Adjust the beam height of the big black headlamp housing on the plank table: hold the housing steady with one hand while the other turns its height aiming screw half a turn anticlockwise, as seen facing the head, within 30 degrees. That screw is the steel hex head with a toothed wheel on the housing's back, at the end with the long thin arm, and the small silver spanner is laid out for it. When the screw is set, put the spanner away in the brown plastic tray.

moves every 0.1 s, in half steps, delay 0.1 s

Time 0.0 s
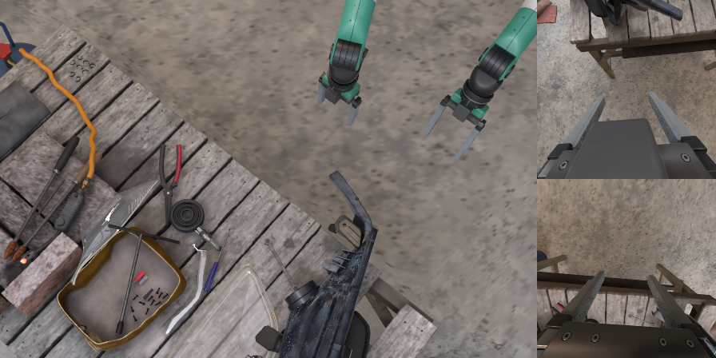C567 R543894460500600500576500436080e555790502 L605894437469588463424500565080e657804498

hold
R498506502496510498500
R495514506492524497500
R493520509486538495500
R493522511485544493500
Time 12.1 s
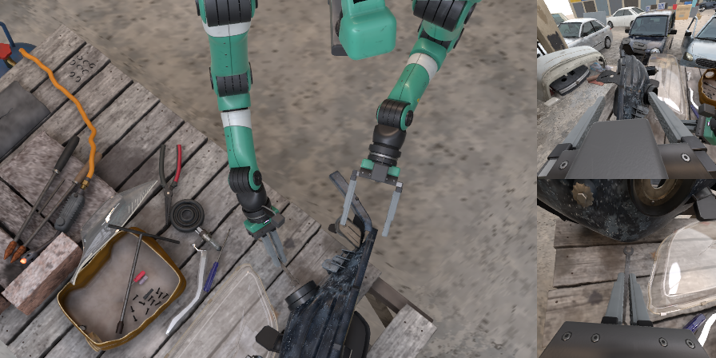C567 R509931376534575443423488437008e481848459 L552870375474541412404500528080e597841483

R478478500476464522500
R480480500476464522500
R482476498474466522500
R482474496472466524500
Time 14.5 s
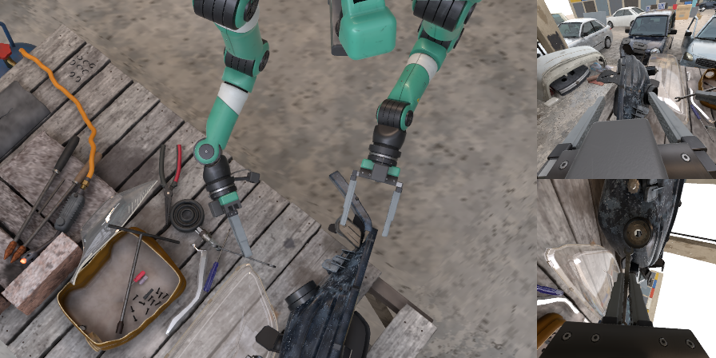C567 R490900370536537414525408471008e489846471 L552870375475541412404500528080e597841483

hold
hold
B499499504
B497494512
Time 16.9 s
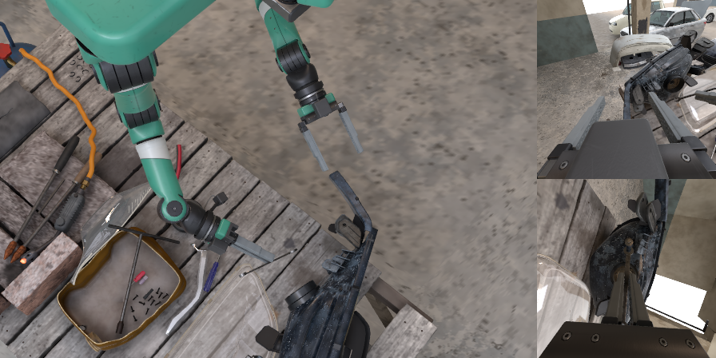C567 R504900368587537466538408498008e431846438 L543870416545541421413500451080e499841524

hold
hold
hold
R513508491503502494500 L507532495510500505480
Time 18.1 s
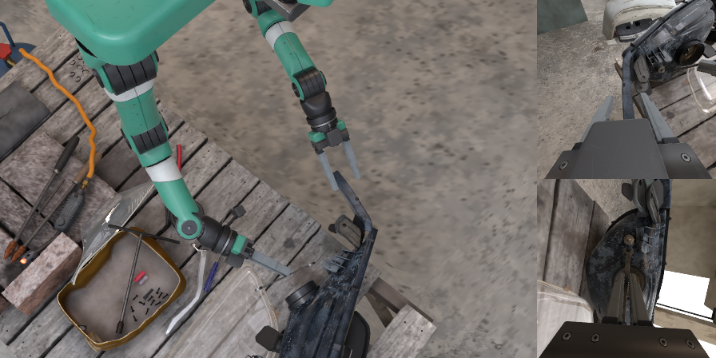C567 R514907362588532464529405487008e435848424 L548895412536563432412500453050e499846509

L510542483502500502495
L510540481
L510536481
L507526487
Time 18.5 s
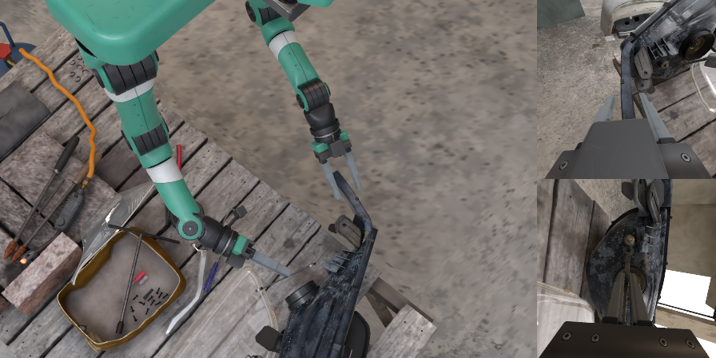C567 R514908362588532464529405486008e436848424 L550902409536564432412500453045e501847504

hold
L500504498
hold
L500500500500500500471
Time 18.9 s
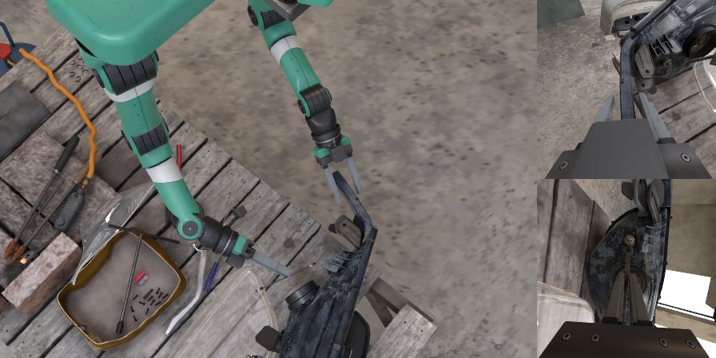C567 R514908362588532464529405486008e436848424 L550905408536564432412500453045e502847502

L500500500
hold
hold
hold
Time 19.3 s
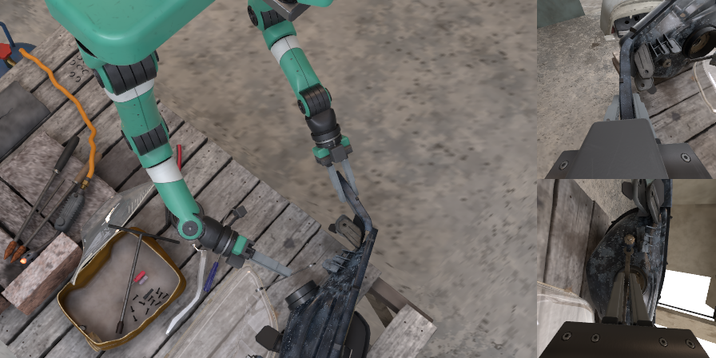C567 R514908362588532464529405486008e436848424 L550905408535564432412500453022e502847502

hold
hold
L500500500500500500490
hold
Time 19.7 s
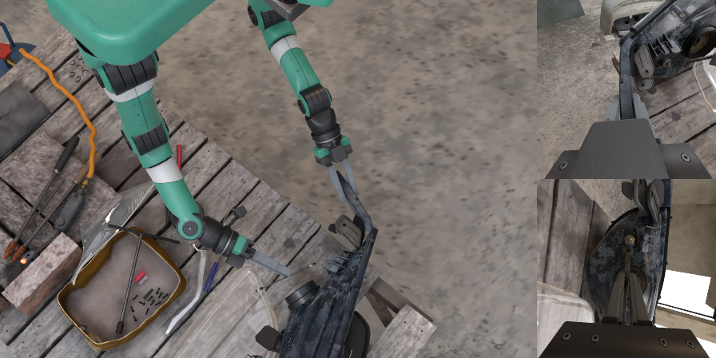C567 R514908362588532464529405486008e436848424 L550905408535564432412500453022e502847502

hold
hold
hold
hold
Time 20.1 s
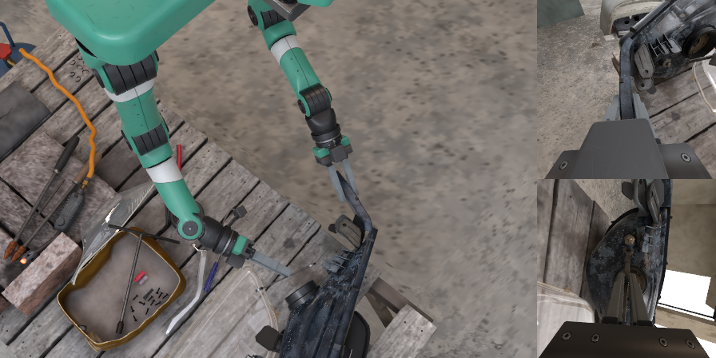C567 R514908362588532464529405486008e436848424 L550905408535564432411499454022e502847502

hold
R518502502
R532506503
R540508506
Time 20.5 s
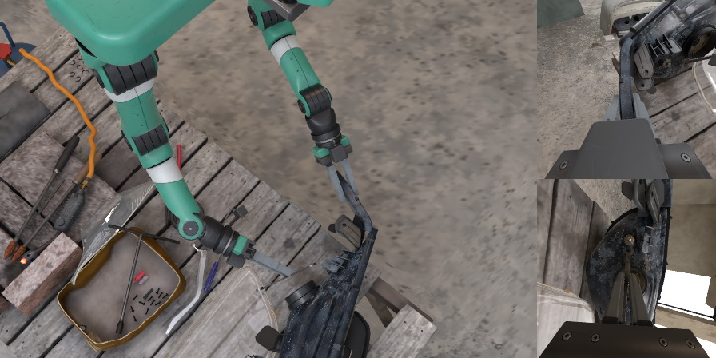C567 R515908362588532463529405486008e436848423 L550905408535564432411499453022e502847502

R534508507
R523506508
R517506508
R514504505
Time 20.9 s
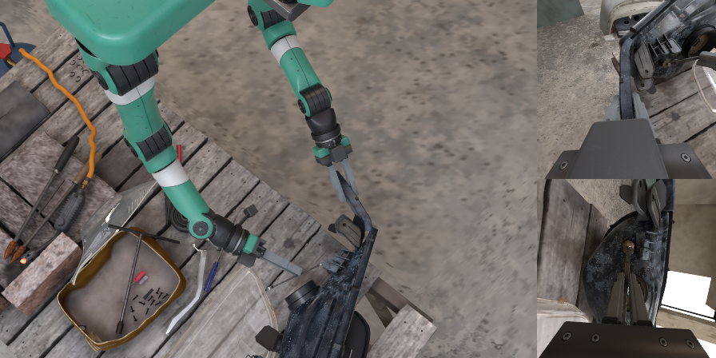C567 R520909363588532463529405486008e437848421 L550905408535564432411499454022e502847502

R514502505
R510502505
R508502505
hold
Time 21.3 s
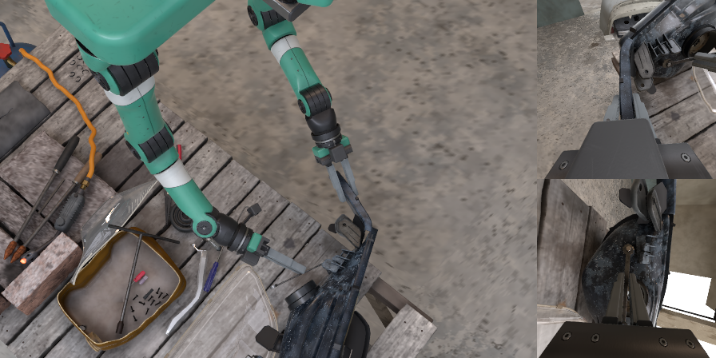C567 R522909364588532464529405486008e438848420 L550905408535564432411499454022e502847502

hold
hold
R504494498491494509500
R506486499480490520500
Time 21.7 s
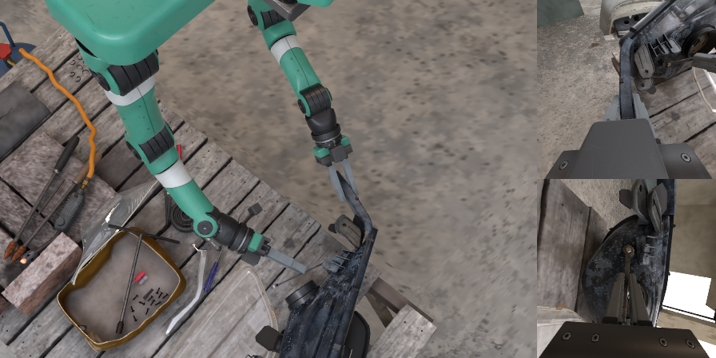C567 R523910364588532464529405487008e438848419 L550905408535564432411499454022e502847502

R508480499473488530500
R508478501471488532500
R510476501469486529500
R512472501467484529500
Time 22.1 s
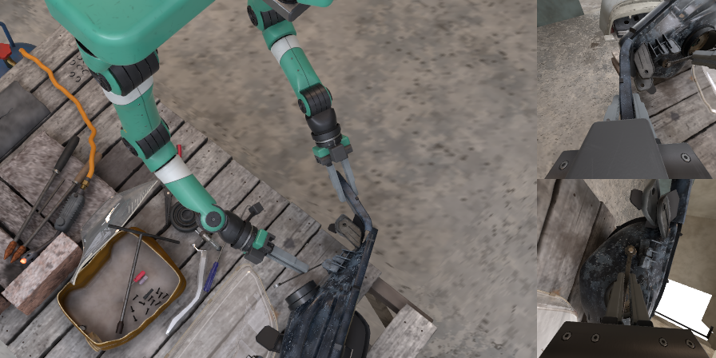C567 R524908364584541464544410501008e436848422 L550905408535565432411499454022e502848502

R514472503467484529500
R516472503469484531500
R518474506469486531500
R518476506469486531500
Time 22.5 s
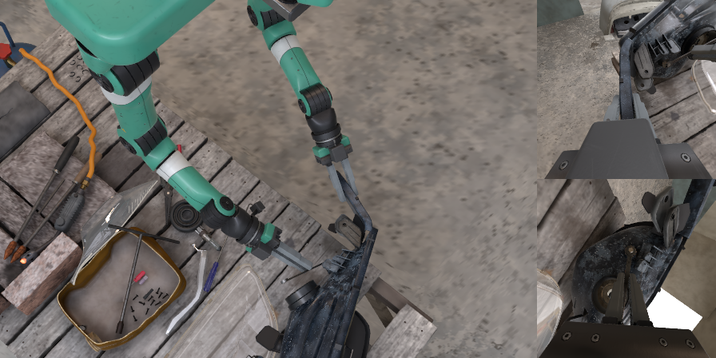C567 R525904364579549463558421520008e434848423 L550905408535565432411499454022e502847502

R519476508469486529500
R519478508469484529500
R521480510469484531500
R521482510469484531500
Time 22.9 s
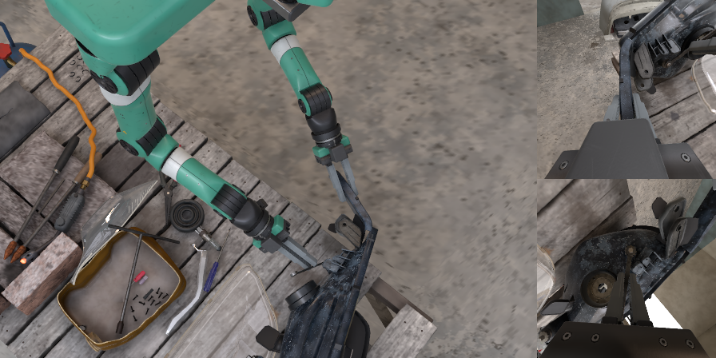C567 R527902365572556460569438537008e434848423 L550905408535565432411499454022e502847502

R523482512469484531500
R498502498507504493500 L500500500500500500500
hold
hold
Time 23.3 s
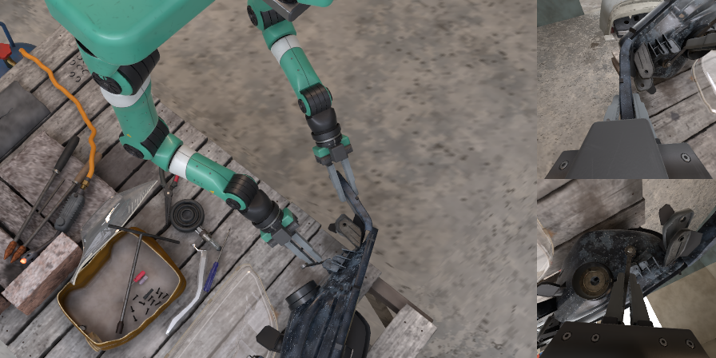C567 R529900366569559458572448546008e436848421 L550905408535565432411499453022e502847502

hold
R498502498
R498502500498502500500
R496500502490504497500
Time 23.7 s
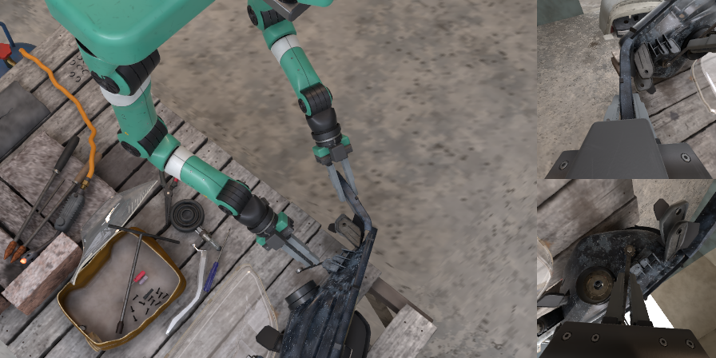C567 R528901366571557459570441540008e434848422 L550905408534565432411498454022e502847502

R497498506486506497500
R501496508484502503500
R505494507485498509500
R510494505485494515500
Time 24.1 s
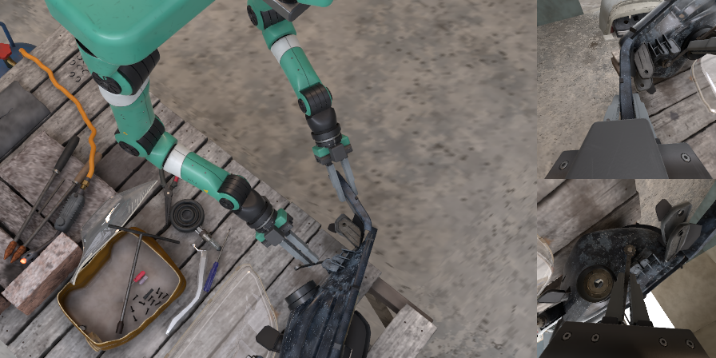C567 R528901367570553453571444543008e433848423 L550905408534565432411498454022e502847502

R510494505484492517500
R510494505484492517500
R510494505484492517500
R513492507482492517500 L502498498
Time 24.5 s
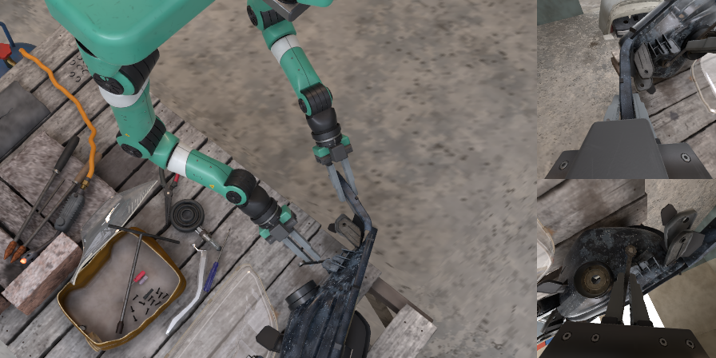C567 R529900367567556451574455549008e434848422 L550905408534565432411498454022e502847502

R513492507485492515500
hold
hold
R508496503498496500500
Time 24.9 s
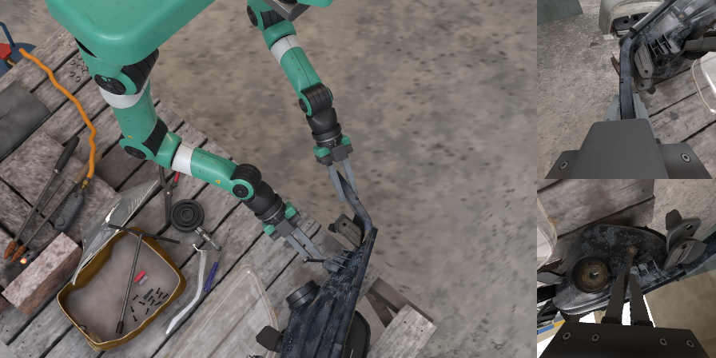C567 R530899368564557449576464554008e435848421 L550905408534565432411498454022e502847502

hold
hold
R500500498509502489500
R494502495518508478500
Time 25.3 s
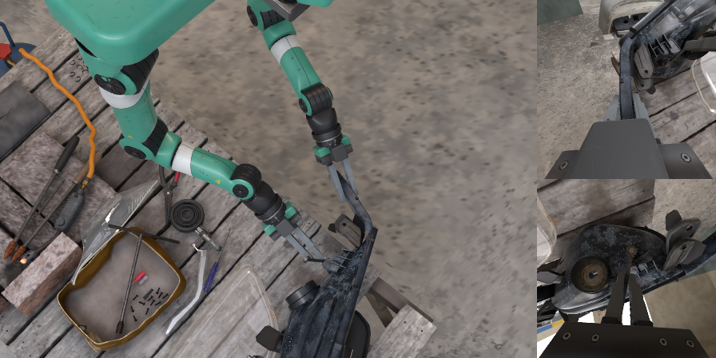C567 R530899368564557449576464555008e435848421 L550905408534565432411498454022e502847502

R491498491522508476500
R485492491518508482500
R483482490
R479476490505504492500
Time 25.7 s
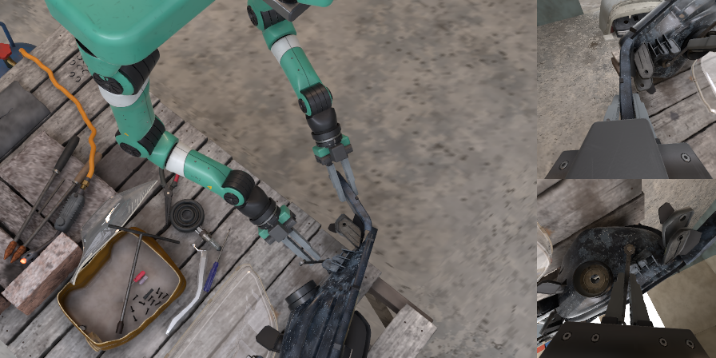C567 R528899367569555452572450548008e433848422 L550905408534565432411498454022e502847502

R475480490511506487500
R469488489520510480500
R469500487529510472500
R471508483531510471500
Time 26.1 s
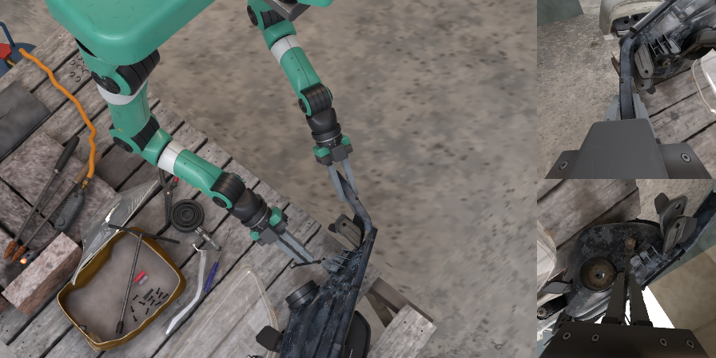C567 R523896365572553455569439539008e429848426 L550905408534565432411498454022e502847502

R474514480533510469500
R476518480535508469500
R480522482535508469500
R483522484533508469500
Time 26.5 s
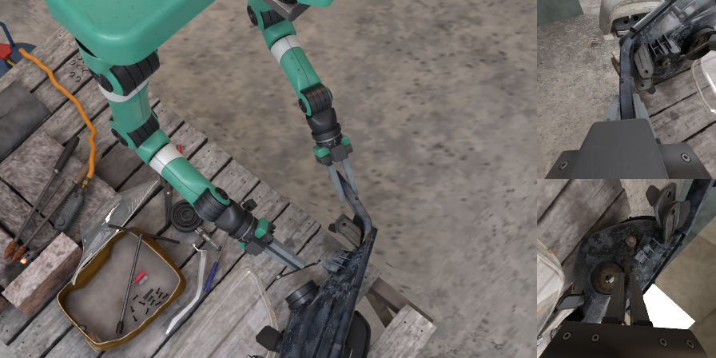C567 R520899363578549460560424524008e430848427 L550905408534565432411498454022e502847502

R485524491533510469500
R485526493531510467500
R484528497531512467500
R486530499529514466500
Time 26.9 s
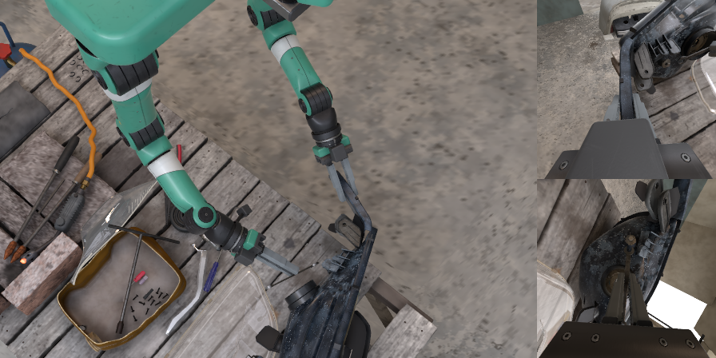C567 R517903361584541465546411506008e433848426 L550905408534565432411498454022e502847502

R488530501529514468500
R490532503529514468500
R492532503529514468500
R492530503529512468500
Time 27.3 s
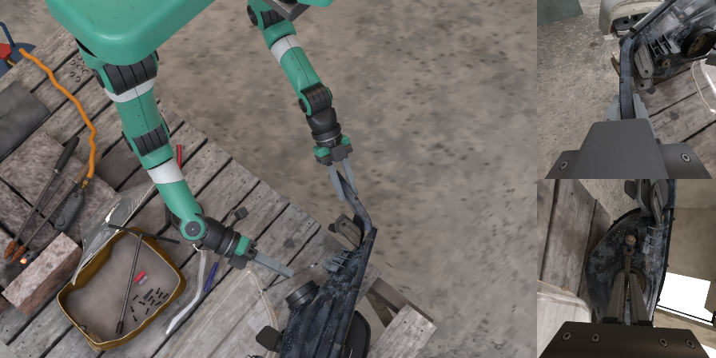C567 R515908361588532464529405487008e436848423 L550905408534565432411498454022e502847502

R494520501520510478500
hold
hold
hold
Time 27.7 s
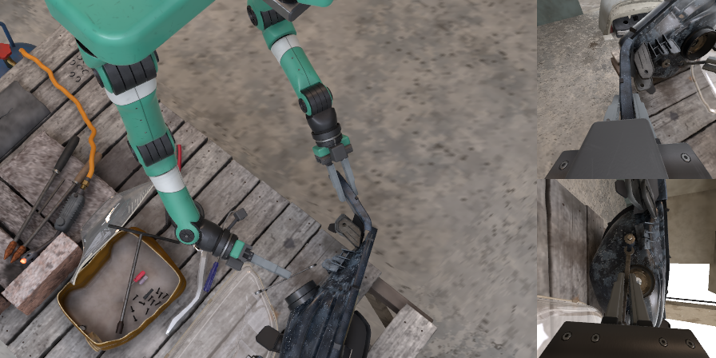C567 R514911362589525463517404476008e439848417 L550905408534565432411498454022e502847502

hold
R512502505502500498500
R523506510
R531506513
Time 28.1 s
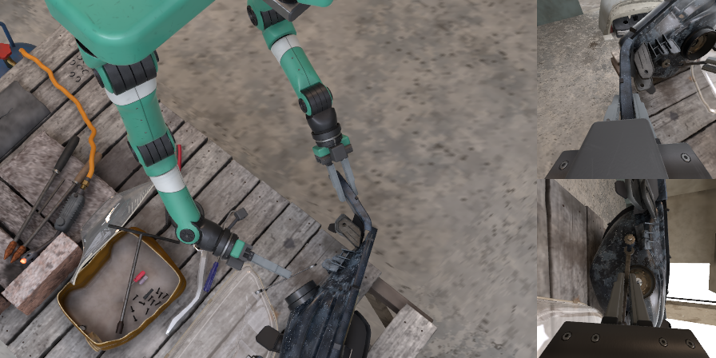C567 R515912362589525463516405475008e440848417 L550905408534565432411498454022e502847502

R529504511502500500500
R523500508
R518500506
R514500505
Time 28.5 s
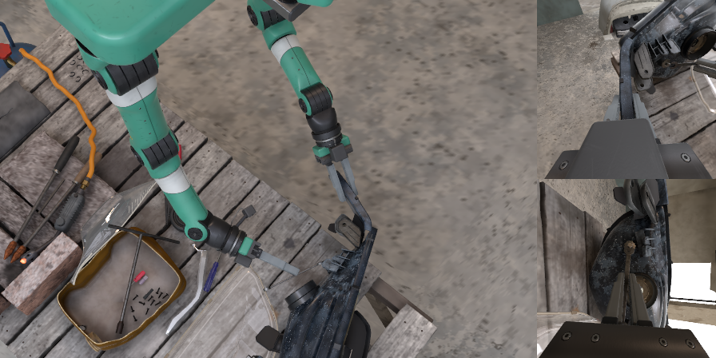C567 R519912364589525463516405474008e441848416 L550905408534565432411498454022e502847502

R512502503
R510500503
R508500503
R506496501493496507500
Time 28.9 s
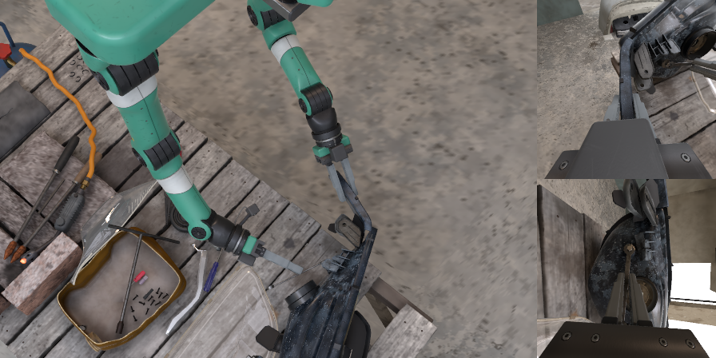C567 R521912365589525463516405474008e442848415 L550905408534565432411498454022e502847502

R504492498487494513500
R504488496482492518500
R502486496480492520500
R502484496480492520500
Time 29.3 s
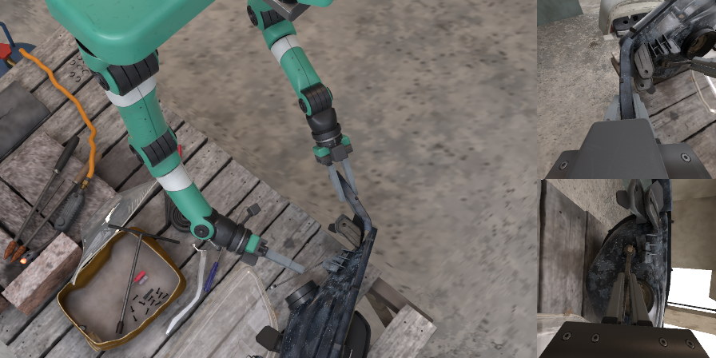C567 R522911365589529464523405481008e440848417 L550905408534565432411498454022e502847502

R502484496480492520500
R504480496478490520500
R506480499478490520500
R506480499478490520500
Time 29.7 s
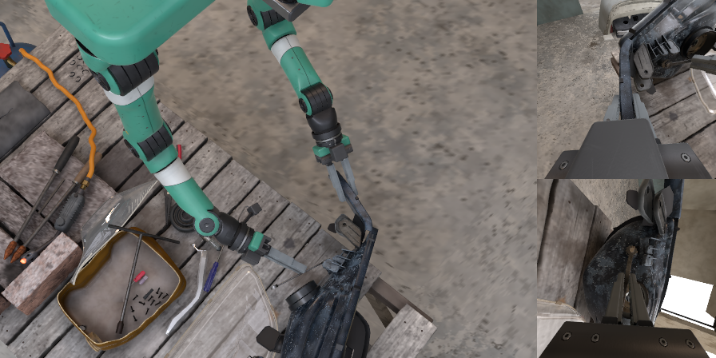C567 R523909364586536465536407492008e437848421 L550904408534565432411497454022e502847502

R506480499480490520500
R508482501480490518500 L502502500
R508482501480490518500
R508482501478492520500
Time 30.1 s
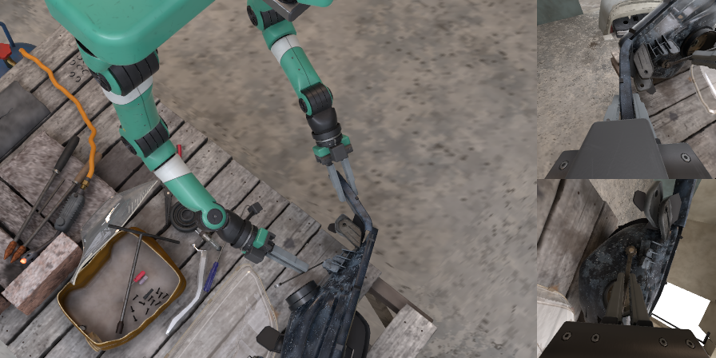C567 R523907364583543464547412506008e435848423 L550904408534565431411497454022e502847502

R510482503478492520500
R510482503478494520500
R510484505476494518500
R509484507476494518500
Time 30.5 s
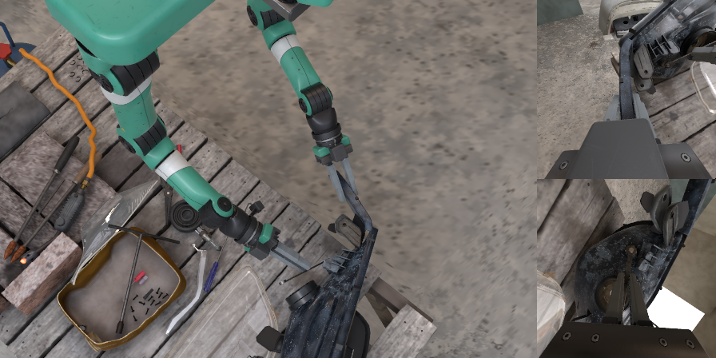C567 R524905364580547462556419516008e434848424 L550904408534565432411497454022e502847502

R509484509476494518500
R509484509476494520500
R511484509476494520500
R511486509476494518500
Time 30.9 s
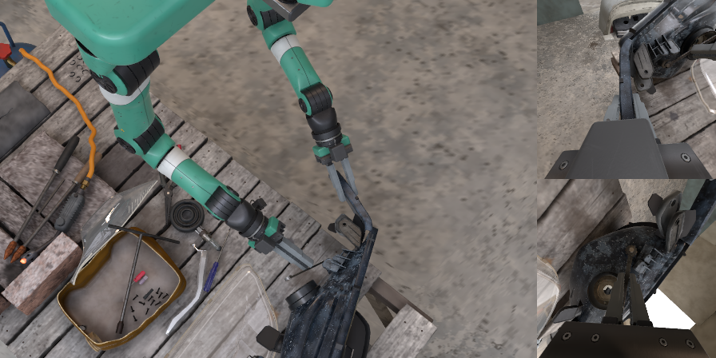C567 R526903365575551457565430530008e433848424 L550905408534565432411498454022e502847502

R511486509476494518500
R513486509478492518500
R511490509480492520500
R508494505484494517500
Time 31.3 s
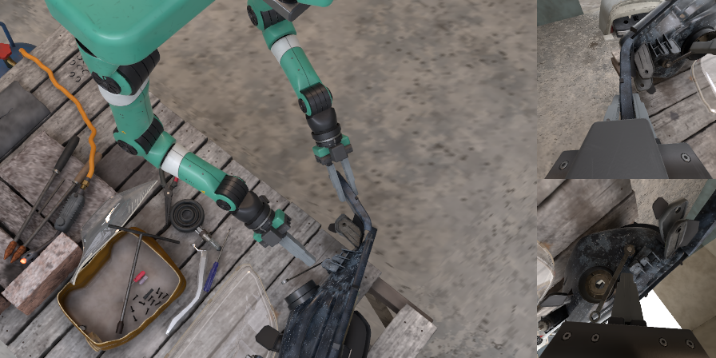C567 R527900367572552454569440540000e432848423 L550905408534565432411498454022e502847502

R504496502489496511500
hold
hold
hold
